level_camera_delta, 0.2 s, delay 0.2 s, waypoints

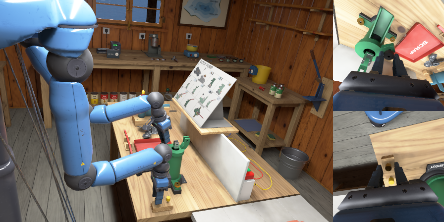R 45 778 855, 0 100 0, -30 0 96, 34. L 59 621 1087, 28 94 21, -61 1 79, 28. Base. Camera 1623, 4 40 91, 99 -11 0

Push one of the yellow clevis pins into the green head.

R500506500500500500469 L500504500500500500473 B500500500
